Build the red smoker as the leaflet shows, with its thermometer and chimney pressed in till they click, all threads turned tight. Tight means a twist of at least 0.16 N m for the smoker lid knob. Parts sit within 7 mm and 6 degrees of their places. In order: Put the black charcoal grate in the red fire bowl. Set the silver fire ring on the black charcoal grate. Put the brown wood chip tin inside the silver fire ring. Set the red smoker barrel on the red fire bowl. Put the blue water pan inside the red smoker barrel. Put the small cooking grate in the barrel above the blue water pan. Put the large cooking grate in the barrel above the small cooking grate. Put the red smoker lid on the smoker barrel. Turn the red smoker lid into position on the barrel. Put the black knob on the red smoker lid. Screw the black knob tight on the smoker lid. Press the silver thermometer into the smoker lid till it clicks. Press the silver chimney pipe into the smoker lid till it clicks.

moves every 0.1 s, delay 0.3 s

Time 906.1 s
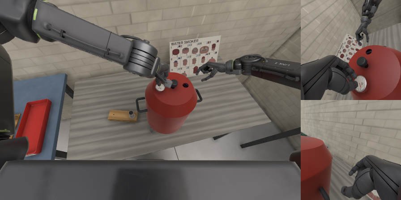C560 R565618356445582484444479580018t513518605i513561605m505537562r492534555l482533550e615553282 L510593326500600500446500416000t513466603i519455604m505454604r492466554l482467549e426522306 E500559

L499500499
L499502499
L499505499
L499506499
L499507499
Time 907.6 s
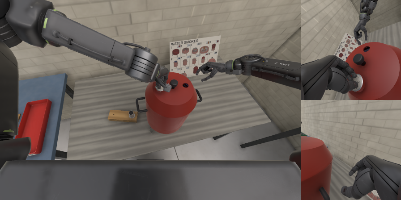C560 R565618356445582484444479580018t513518605i513561605m505537562r492534555l482533550e615553282 L510598326501600500446500416006t512470605i520451605m505452605r492466555l482467550e427524308 E500559

L499514500
L499515500t501501500i500500501
L499500501m500500501
hold
L499500500t502502500
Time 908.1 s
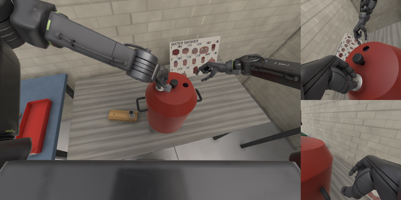C560 R565618357445582484444479580018t513518605i513561605m505537562r492534555l482533550e615554283 L511599327501600500446501416005t511469604i520451605m505451605r492466555l482467550e428525310 E500559

Lt502500500
Lm500498500
hold
L499499498t500503500i501495500m500495500
L499491498t499508500i501488499m500491500
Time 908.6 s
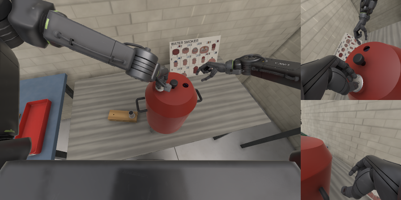C560 R565618356445582484444479580018t513518605i513561605m505537562r492534555l482533550e615553282 L511599326500600500446500416006t513471604i520452606m505452605r492466555l482467550e427525308 E500559

L496482498500499500500t499513500i501481499m500487500
L488476500499495497500t499517500i500482499m500484500
L478477502499490493500t500517500i499485500m500484500
L469484504498486489500e462499485
L463492505498483487500e457508484
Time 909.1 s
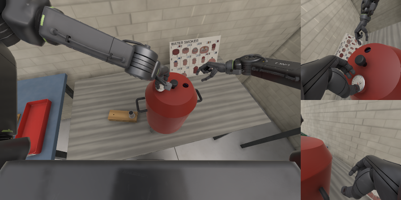C560 R565618356445582484444479580018t513518605i513561605m505537562r492534555l482533550e615553281 L510595326500600500447500415029t513480604i521437605m505440605r492466555l482467550e427523307 E500559

L460497505498481486500i500499500e454513482
L459500505498480486500
L459501505497480486500
L460502505497480486500
L460505505497480486500
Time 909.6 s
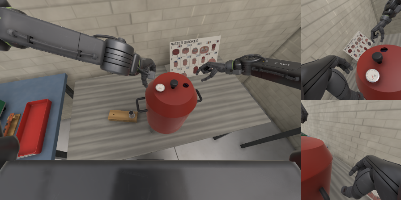C560 R565618356445582484444479580018t513518605i513561605m505537562r492534555l482533550e615553282 L497590328517599499467505406056t513495604i520426605m505427605r492466555l482467550e412524301 E500559

L460510505498480486500
L459520505498480486500e468528473
L460531505498480486500
L464545504498482487500
L470557503498485490500
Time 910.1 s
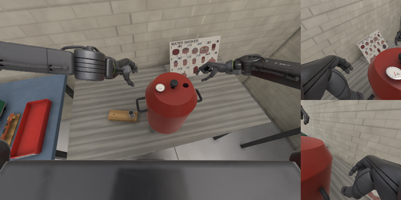C560 R565618356445582484444479580018t513518605i513561605m505537562r492534555l482533550e615553282 L480593332539592504500505400056t513495604i520426605m505427605r492466555l482467550e391536288 E500559

L477565502499489493500e493540492
L484569501499492495500e500538499
L491571500e507538505
L495571499e512539508
L498571498e514542507
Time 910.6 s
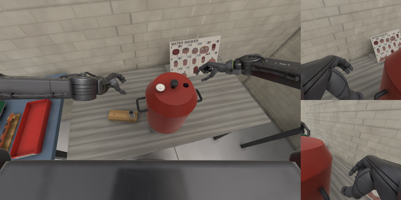C560 R565618356445582484444479580018t513518605i513561605m505537562r492534555l482533550e615553282 L469613334550586511520501402056t513495604i520426605m505427605r492466555l482467550e385549282 E500559

L499571498e516542507
L499571498e519543506
L500570499501499500500e521543505
L500568499e523542503
L500563499e521543497
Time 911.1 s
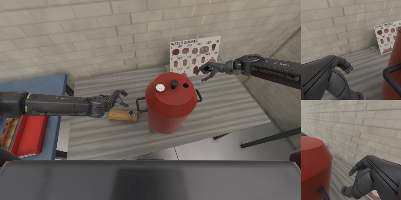C560 R565618356445582484444479580018t513518605i513561605m505537562r492534555l482533550e615553282 L467647334551585511523499403056t513495604i520426605m505427605r492466555l482467550e390570285 E500559

L500550499500500500500e517537493
L500536499
L500519499
hold
L500502499
